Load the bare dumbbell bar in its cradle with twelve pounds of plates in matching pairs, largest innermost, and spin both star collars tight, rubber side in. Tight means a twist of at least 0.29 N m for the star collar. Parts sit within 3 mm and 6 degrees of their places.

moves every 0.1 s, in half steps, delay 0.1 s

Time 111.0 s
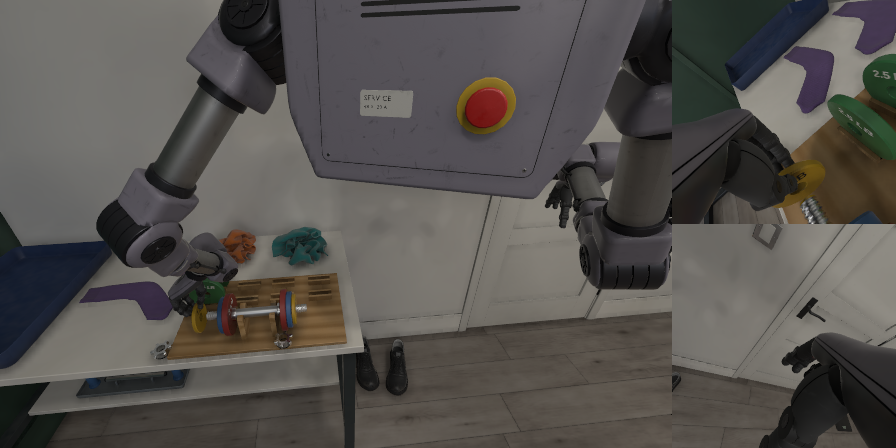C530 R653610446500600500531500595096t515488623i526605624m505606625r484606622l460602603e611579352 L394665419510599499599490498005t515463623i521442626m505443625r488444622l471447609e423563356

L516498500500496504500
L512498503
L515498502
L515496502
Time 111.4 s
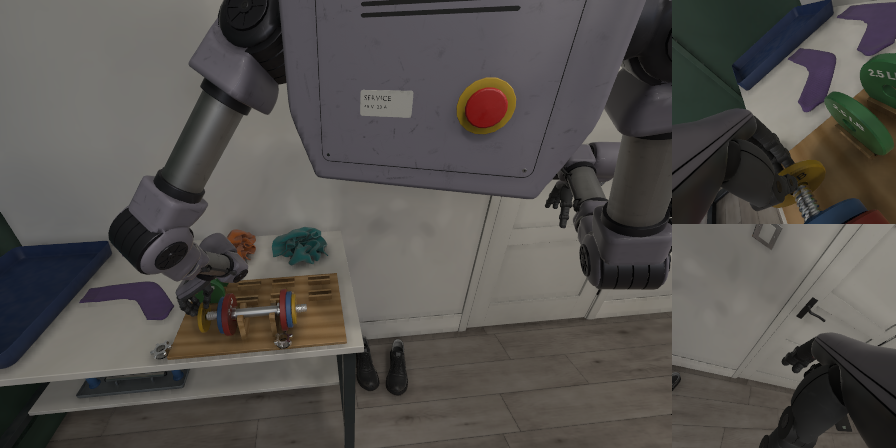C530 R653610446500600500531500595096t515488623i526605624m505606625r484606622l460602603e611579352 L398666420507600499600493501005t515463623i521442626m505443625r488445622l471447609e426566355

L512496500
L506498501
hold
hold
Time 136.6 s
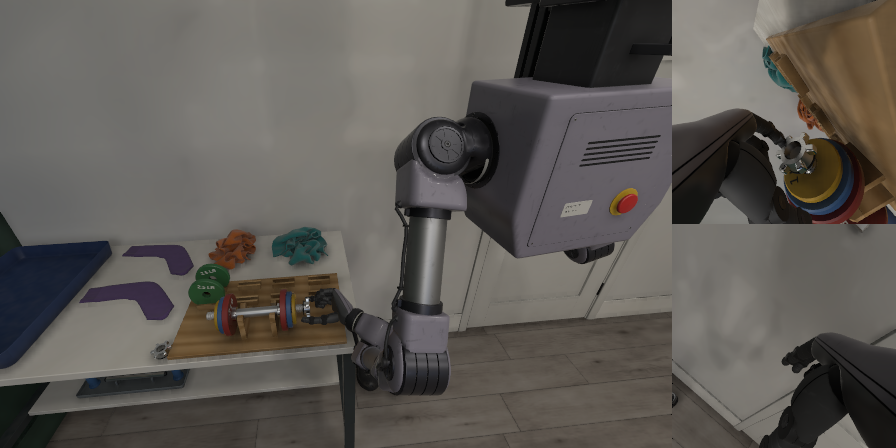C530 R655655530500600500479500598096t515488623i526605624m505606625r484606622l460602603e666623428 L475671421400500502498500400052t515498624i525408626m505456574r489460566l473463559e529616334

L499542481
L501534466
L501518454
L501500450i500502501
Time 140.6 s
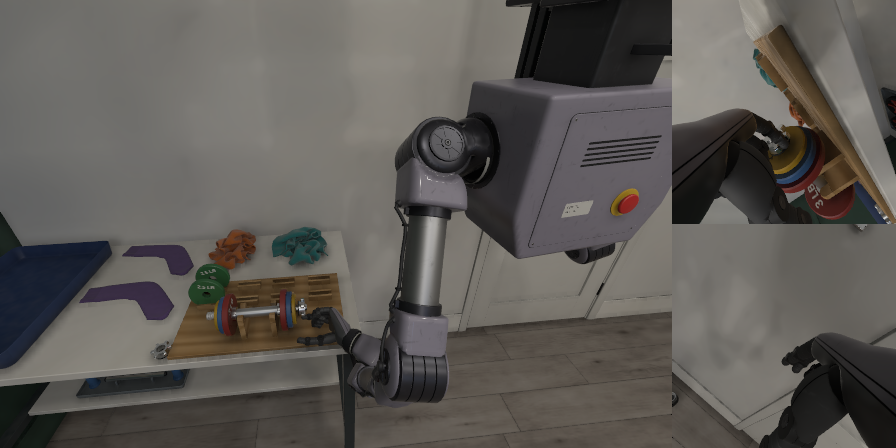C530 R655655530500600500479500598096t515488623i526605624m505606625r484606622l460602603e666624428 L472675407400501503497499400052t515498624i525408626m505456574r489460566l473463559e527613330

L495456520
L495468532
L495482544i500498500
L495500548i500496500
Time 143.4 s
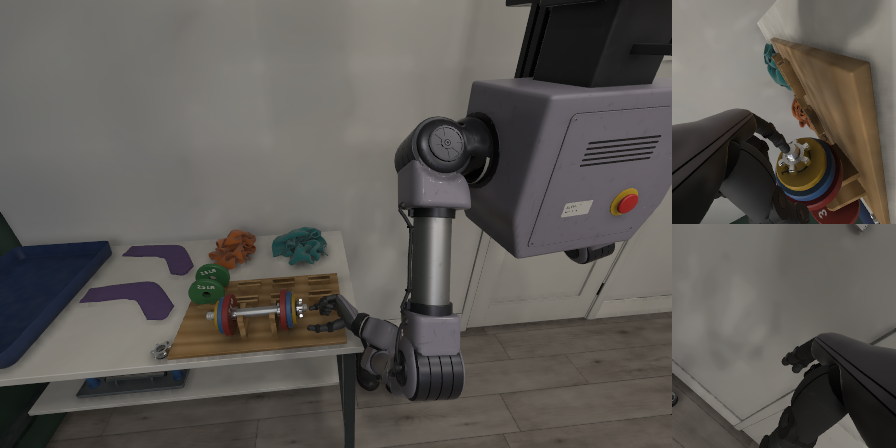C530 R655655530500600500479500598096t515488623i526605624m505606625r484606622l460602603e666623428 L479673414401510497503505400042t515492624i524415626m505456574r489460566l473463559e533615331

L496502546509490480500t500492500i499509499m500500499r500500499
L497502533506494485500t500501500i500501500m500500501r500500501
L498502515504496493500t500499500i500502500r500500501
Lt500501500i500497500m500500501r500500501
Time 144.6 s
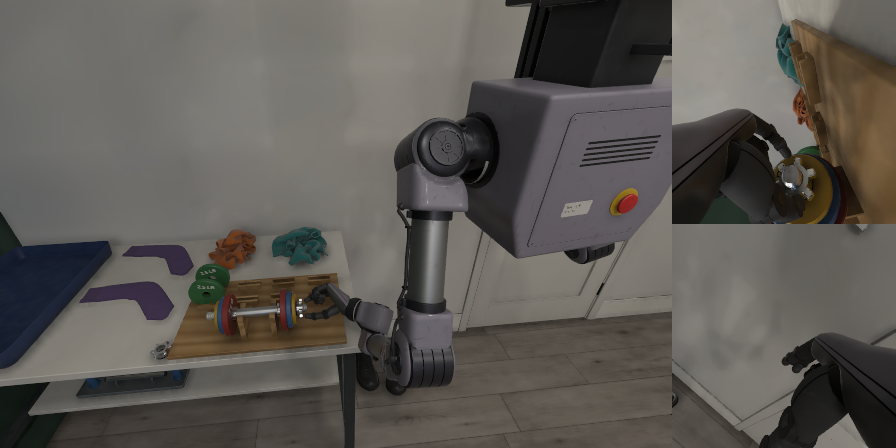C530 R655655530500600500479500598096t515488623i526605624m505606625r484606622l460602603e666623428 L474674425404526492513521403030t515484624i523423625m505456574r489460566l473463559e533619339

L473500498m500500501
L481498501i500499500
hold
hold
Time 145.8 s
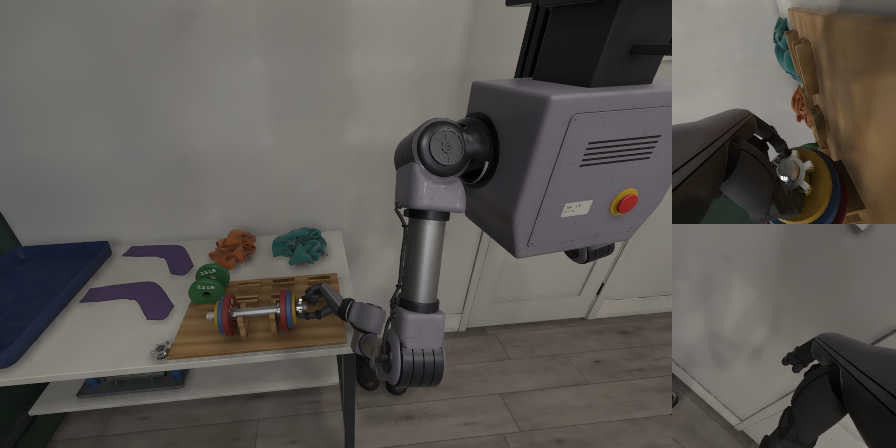C530 R655655530500600500479500598096t515488623i526605624m505606625r484606622l460602603e666623428 L470674425404526492513519403024t515480624i523428626m505456575r489460567l473463559e529619339

L499502502482500499500t501481495i498519494m500500497r500500497l500500498
L499502502478500499500t502468490i497532488
L502502501476500498500t503464487i497535485m500500497r500500497l500500497
L502502501476500498500t503463487i497535485m500500497r500500497
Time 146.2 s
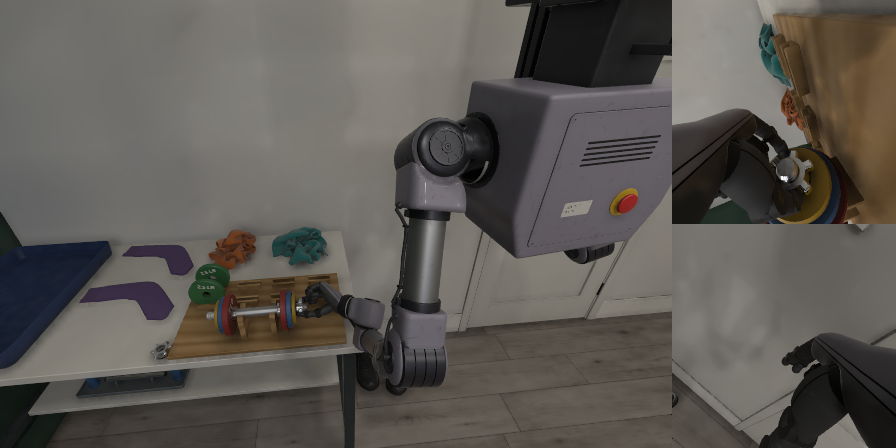C530 R655655530500600500479500598096t515488623i526605624m505606625r484606622l460602603e666623428 L469674425404526488513505401020t515478624i523430625m505456572r489460564l473463557e530619339

L502502501476500498500t504464487m500500497r500500497l500500498
L502502501476500498500m500500497r500500497l500500498
L502504501474500497500m500500497r500500497l500500498
L502504501480500498500
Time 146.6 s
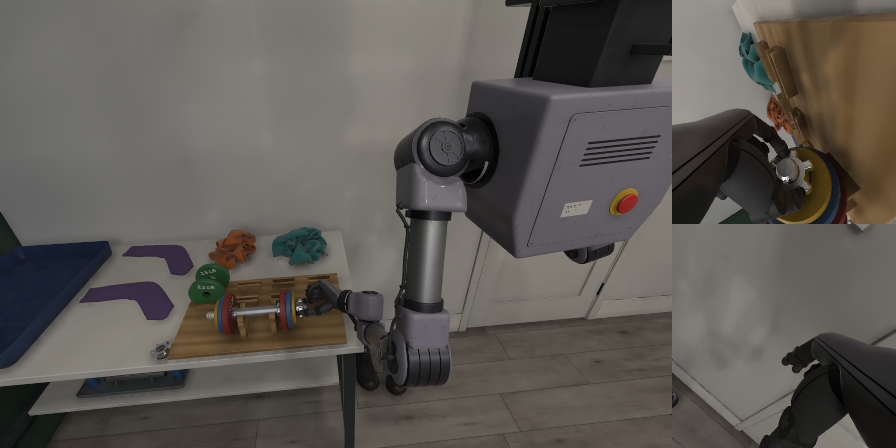C530 R655655530500600500479500598096t515488623i526605624m505606625r484606622l460602603e666623428 L469674425405525484513488402020t516478624i523430625m505456568r489460560l473463555e532620340

L502504501485500498500t503463486m500500497r500499497l500499498
L501504498488500497500
L501504498489500498500m500500497l500499498
L501504498489500498500m500499498r500499499
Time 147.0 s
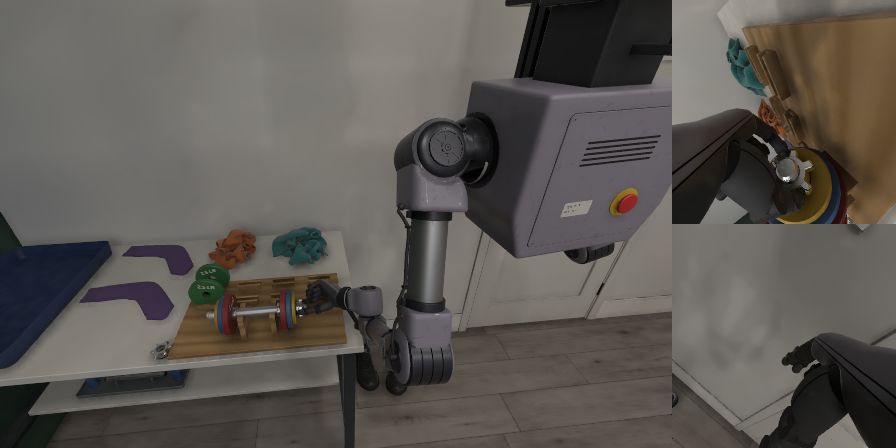C530 R655655530500600500479500598096t515488623i526605624m505606625r484606622l460602603e666623428 L469674425405524482513479403020t516478624i522431625m505456565r488459557l473462553e533620341

L502504501489500498500
L500504500489500498500m500499499r500498499l500499499
L501504498489500498500
L501504498489500498500
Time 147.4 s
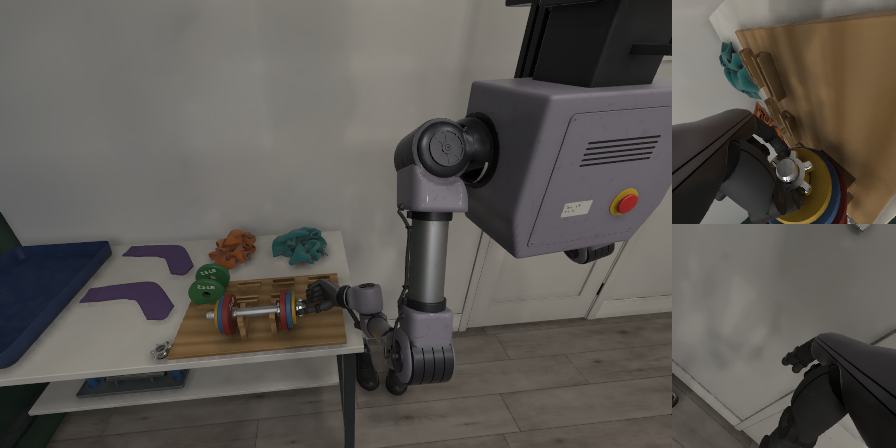C530 R655655530500600500479500598096t515488623i526605624m505606625r484606622l460602603e666624428 L469674426405524481513473404020t515478624i522431625m505455563r488457556l472461551e534621342

L500504500489500498500
L502502501489500498500
L502502501489500498500
L500502500485500498500
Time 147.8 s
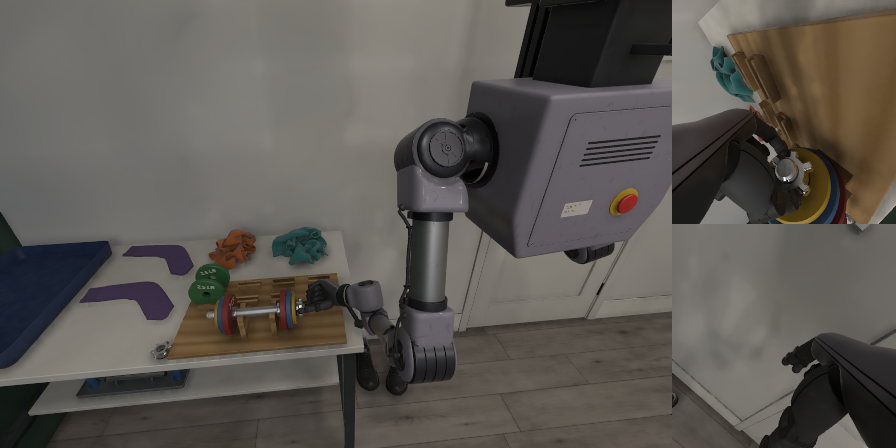C530 R655655530500600500479500598096t515488623i526605624m505606625r484606622l460602603e666624428 L469675425405523479513467406020t513477624i523430625m505455563r488457555l472460551e535621343

L502502501480500498500
L502504501482500499500
L501504498485500498500
L501504498488498497500
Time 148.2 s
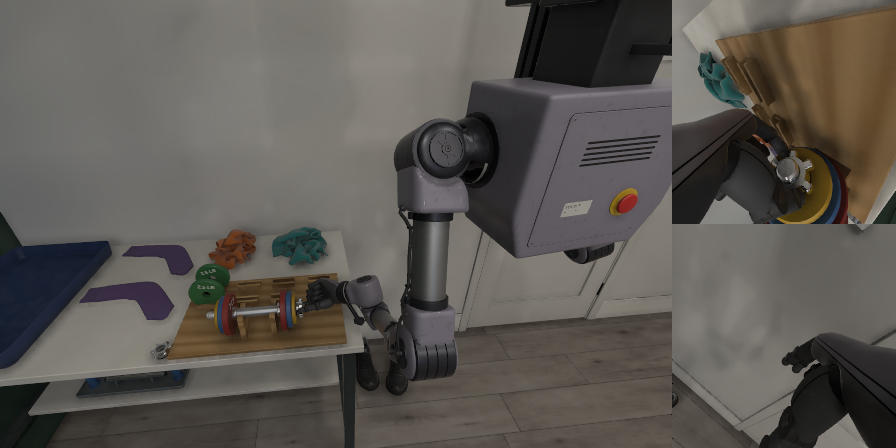C530 R654655530500600500479500598096t515488623i526605624m505606625r484606622l460602603e666623428 L469674426405521477512457410021t517478624i522431625m505455563r488457555l472460551e537622345

L500500500503500499500
L501500498506500501500t501461485i497536484l500499500
hold
hold
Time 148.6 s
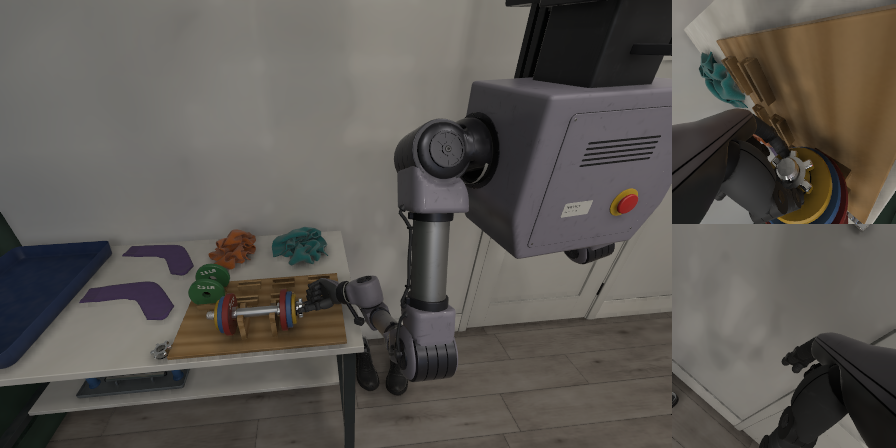C530 R655655530500600500479500598096t515488623i526605624m505606625r484606622l460602603e666624428 L469674426405521477512458410020t516478624i523430625m505455563r488457555l472460551e536622344

hold
L503502499503500499500t501475493i498523492
L504502500507498500500t500496499i500504499
L504502500507498500500t501500500i500499500
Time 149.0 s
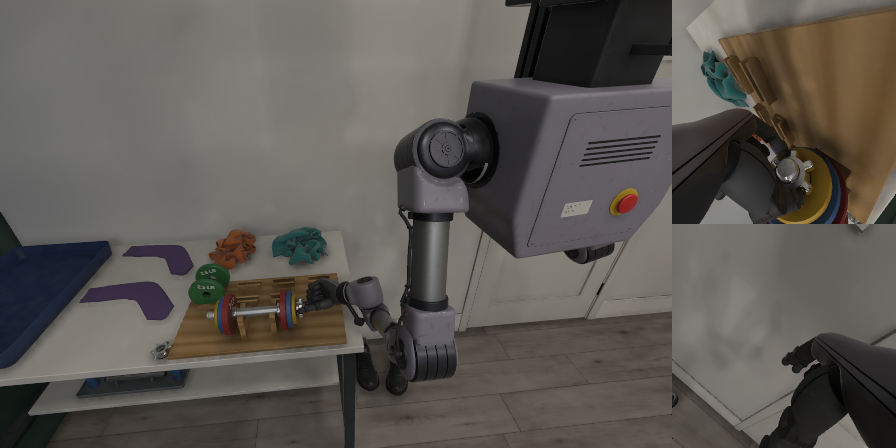C530 R655655530500600500479500598096t515488623i526605624m505606625r484606622l460602603e666624428 L469674426405522478512460409021t516478624i523430625m505455563r488457555l472460551e536622344

L504500500507500500500t501501500
L504500498506500501500i500499500
L505500499504500500500t501500500
L518500501t500503500i500497500
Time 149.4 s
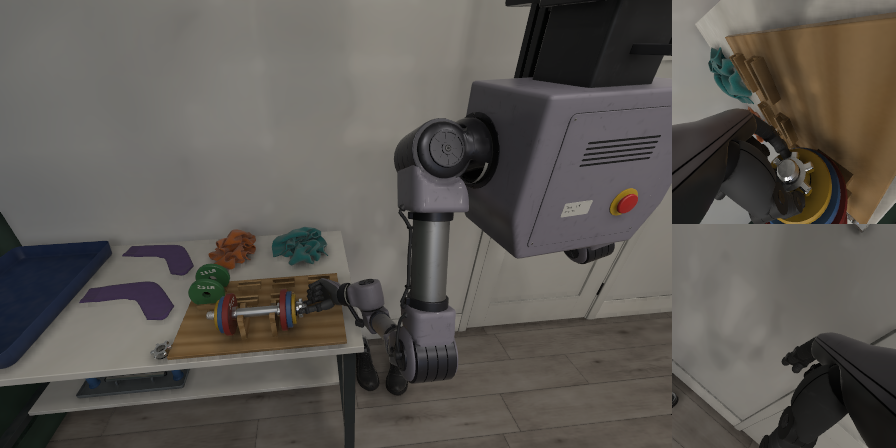C530 R655655530500600500479500598096t515488623i526605624m505606625r484606622l460602603e666623428 L470674426405523479513466407025t516481624i523428625m505455563r488457555l472460551e536621343

L533500503t500508500i501492500m500501505r500502504l500502503
L536500502t499509500i501488500m500501506r500501505l500501504
L524500502t499506500i501493500m500500506r500501505l500501504
L509500501t499502500i500498500m500500506r500501506l500501505
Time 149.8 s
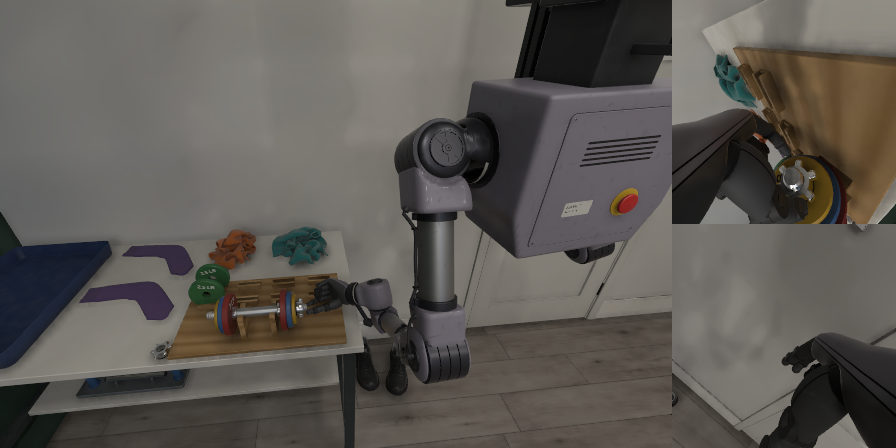C530 R655655530500600500479500598096t515488623i526605624m505606625r484606622l460602603e666624428 L476674426405523479513466407037t516488624i524418626m505456568r488458560l473461554e541622343

Lm500500505
Lm500501504r500501504l500501503
Li500501500
R498494499 Ll500500501
R495468497505502499500 Ll500500501
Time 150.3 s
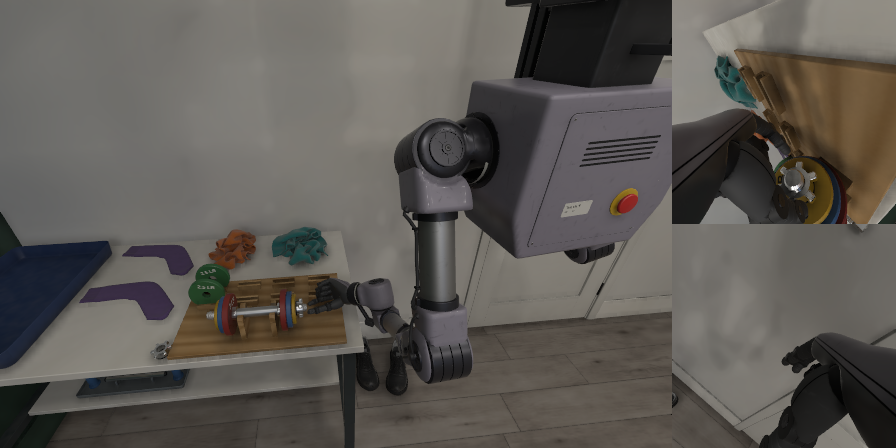C530 R655655530500600500479500598096t515488623i526605624m505606625r484606622l460602603e666623428 L477674426405523479513466407037t515489624i524418626m505456573r489459565l473462558e542621343

R488436493511504497500
R484414488513504498500
R483402485514504499500 L500500500
R485396482513502498500
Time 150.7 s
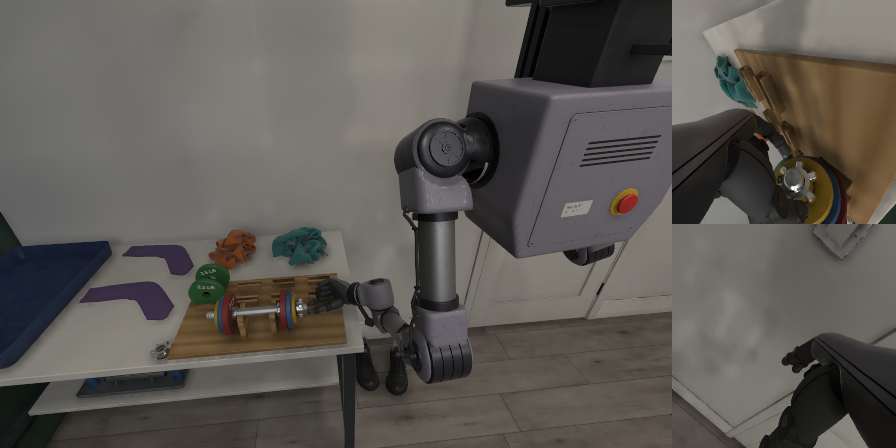C530 R652643529501600507481494598096t515488623i526605624m505606625r484606622l460602603e665624427 L477674426405523479513466407037t515489624i524419626m505457574r489460566l473462560e542621343

R486394480510498499500
R484396479509494501500
R484396479507490500500
R483398481505486499500
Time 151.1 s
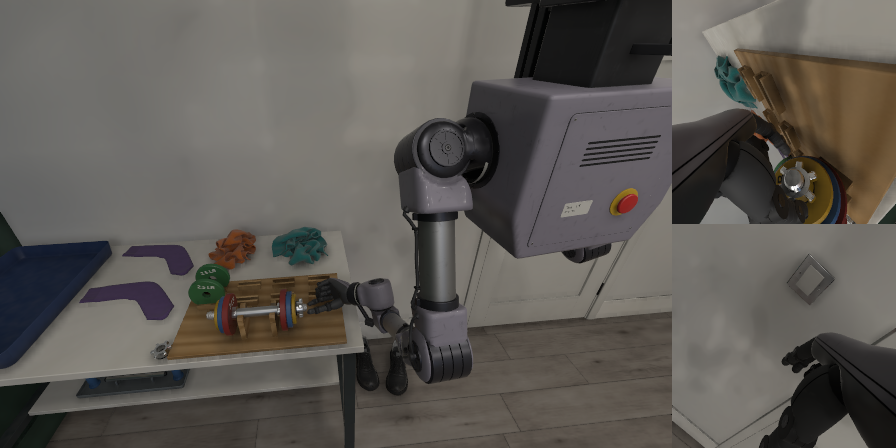C530 R649620525502599516480484597096t515488623i526605624m505606625r484606622l460602603e665623429 L477674426405523479513466407037t515489624i524419626m505457574r489460566l473462560e542621343

R482396483504486498500
R486406485504488498500
R486418487504492500500
R492440490504494500500
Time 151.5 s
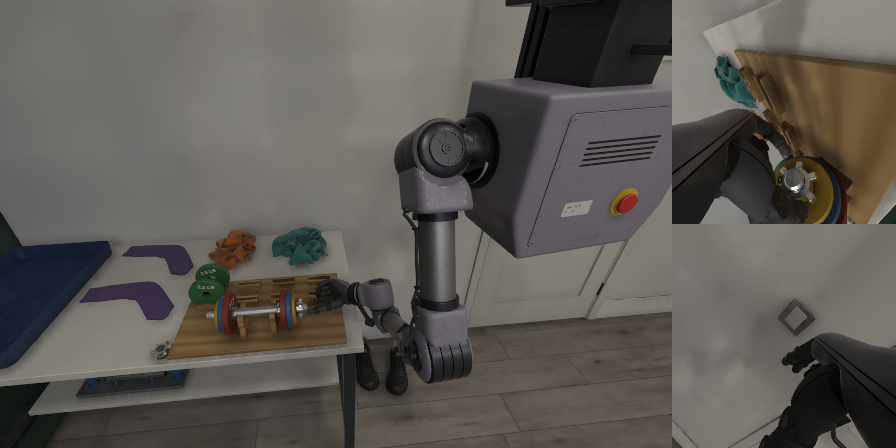C530 R646598521502598521471481594096t515488623i526605624m505606625r484606622l460602603e664619440 L477674426405523479513466407037t515489624i524419626m505457574r489460566l473462560e542621343

R494466494
R497482498
hold
hold
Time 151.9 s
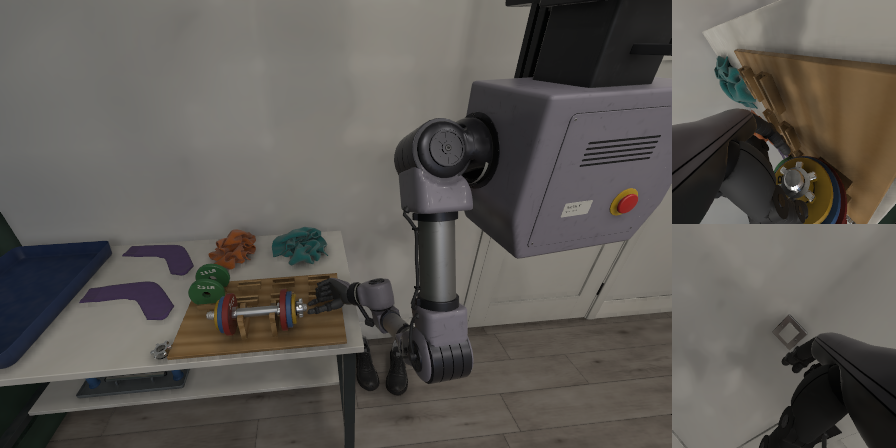C530 R644589520501597523469479593096t515488623i526605624m505606625r484606622l460602603e663616446 L477674426405523479513466407037t515489624i524419626m505457574r489460566l473462560e542621343

hold
L506470501
L511438502
L509418501
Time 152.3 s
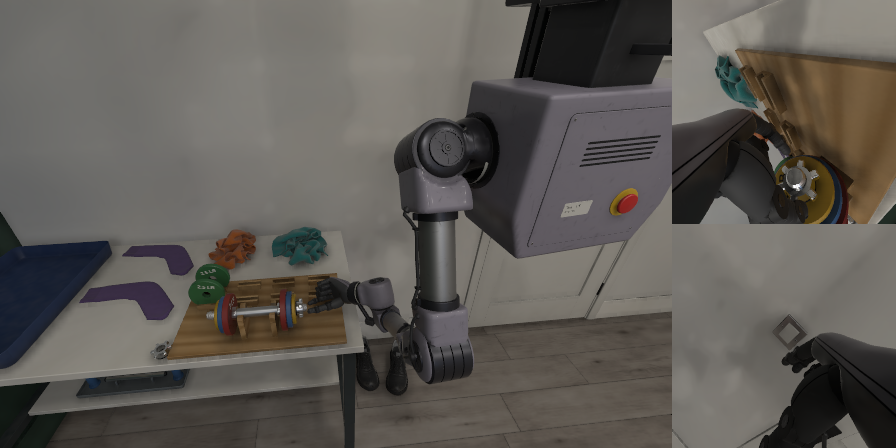C530 R644589520501597523469479593096t515488623i526605624m505606625r484606622l460602603e663616447 L477672426405523479513466407037t515489624i524419626m505457574r489460566l473462560e543621343

L503404499
L500410500
L500422500
L500448500
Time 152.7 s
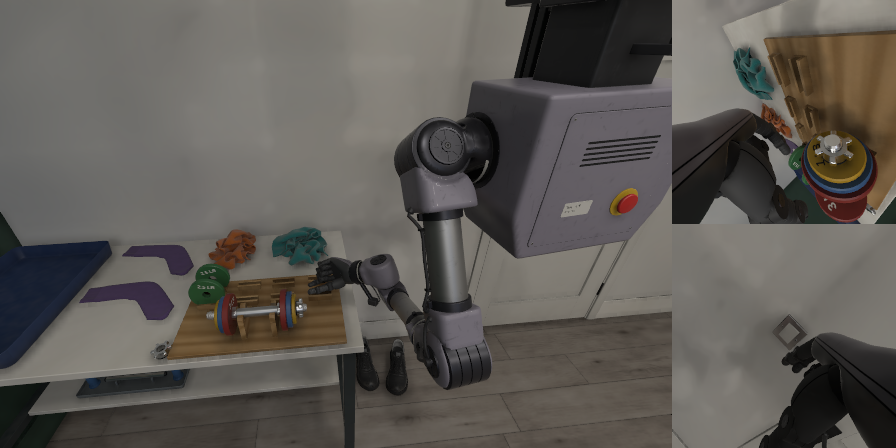C530 R644589520501597523469479593096t515488623i526605624m505606625r484606622l460602603e663616447 L478653426405524479512466407037t515489624i524419626m505457574r489460566l473462560e549619339

L500466500
L500484500
hold
hold
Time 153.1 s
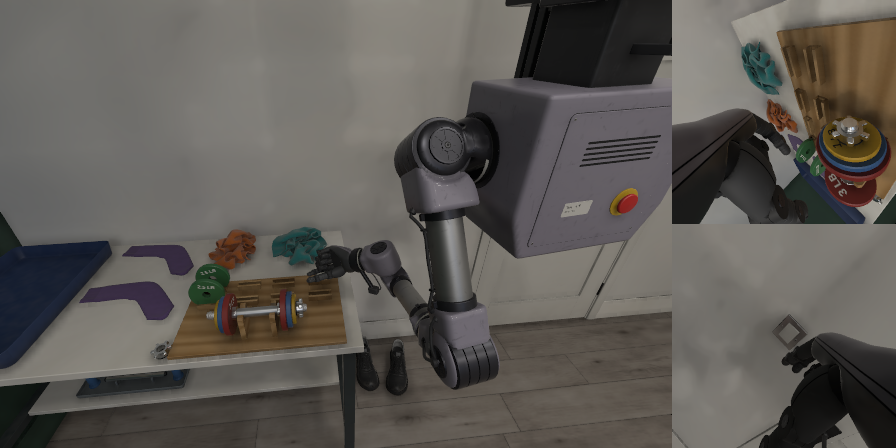C530 R644589520501597523469479593096t515488623i526605624m505606625r484606622l460602603e663616447 L478644426405523479512466407037t515489624i524419626m505457574r489460566l473462560e551619339

hold
hold
hold
L502500501
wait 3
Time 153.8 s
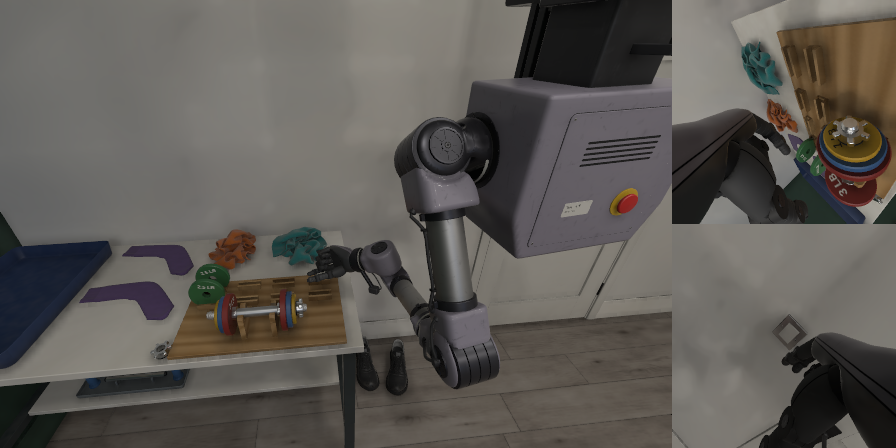C530 R644589520501597523469479593096t515488623i526605624m505606625r484606622l460602603e663616447 L479644427405523479513466407037t515489624i524419626m505457574r489460566l473462560e551619340

hold
B503506504
B508515511
B513526519
B517536525
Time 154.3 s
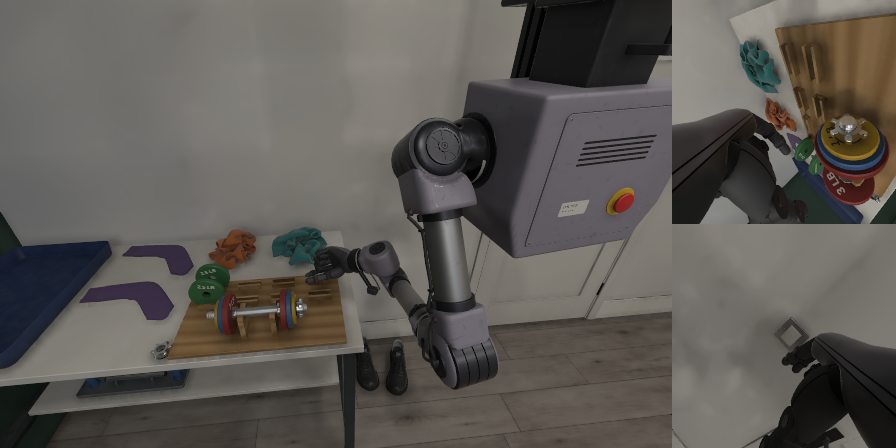C530 R642589521501597523468479592096t515488623i526605624m505606625r484606622l460602603e659616449 L477645426405523478513466407037t515489624i524419626m505457574r489460566l473462560e549619340

B521545531
B524551536
B526555539
B527559541
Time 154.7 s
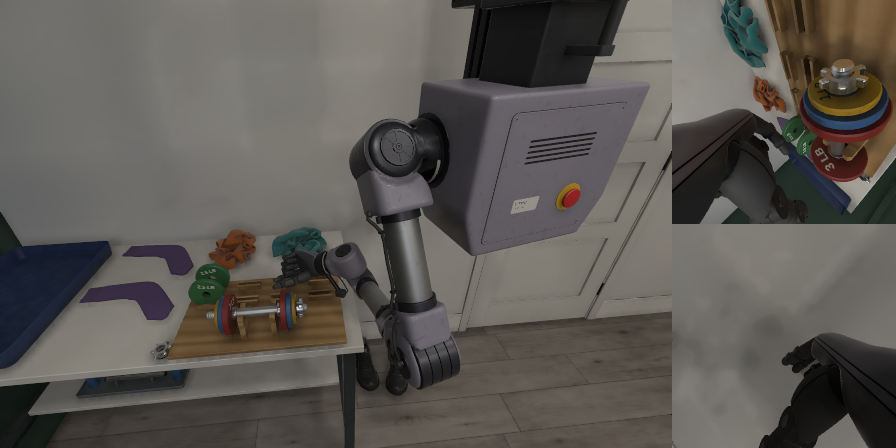C530 R612589528499597523460479589096t515488623i526605624m505606625r484606622l460602603e633616458 L455644420407523471521466408037t515489624i524419626m505457574r489460566l473462560e533619340

B527558541
B526555539
B524551536
B521544531
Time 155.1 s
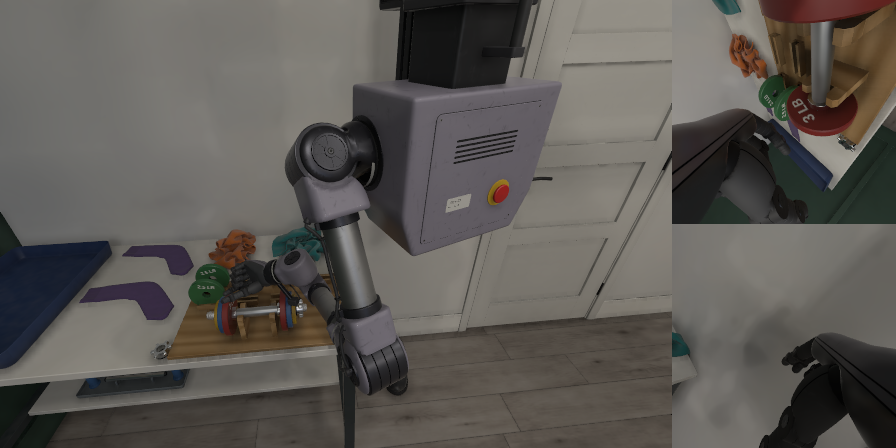C530 R565589535496597522450479584096t515488623i526605624m505606625r484606622l460602603e595616468 L424644408412523459532466412037t515489624i524419626m505457574r489460566l473462560e511619338

B518538527
B513527520
B508517513
B503507505
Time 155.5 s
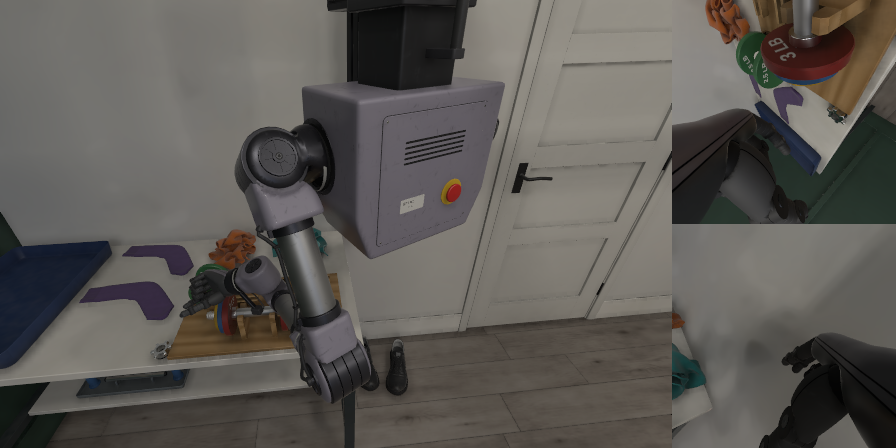C530 R529589535494597522442479578096t515488623i526605624m505606625r484606622l460602603e570616472 L400644396416523451541466415037t515489624i524419626m505457574r489460566l473462560e496619335

hold
hold
hold
hold
